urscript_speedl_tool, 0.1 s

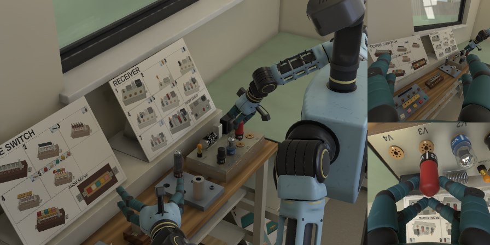R 159 1093 1823, -37 87 34, -69 -1 -72, 22, tips 19 -18 130, 19 20 131, -19 4 126, -19 -6 126. L -88 820 1061, -23 7 97, 97 2 23, 112, tips 19 66 131, 19 -66 131, -19 -66 131, -19 66 131. Base. Camera 1241, -1 52 86, 100 2 0

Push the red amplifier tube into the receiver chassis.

speedl(in_tool([0.002, -0.001, 0.003, 0.00, 0.00, 0.00]), a=5) # right
rq_move(239) # right
set_thumb([0.000, 0.000, 0.000]) # right
set_index([0.000, 0.000, 0.000]) # right
set_middle([0.000, 0.000, 0.000]) # right
set_ring([0.000, 0.000, 0.000]) # right
speedl(in_tool([0.000, 0.000, 0.000, 0.00, 0.00, 0.00]), a=5) # left
rq_move(0) # left
set_thumb([0.000, 0.000, 0.000]) # left
set_index([0.000, 0.000, 0.000]) # left
set_middle([0.000, 0.000, 0.000]) # left
set_ring([0.000, 0.000, 0.000]) # left
set_base([0.000, 0.000, 0.00])
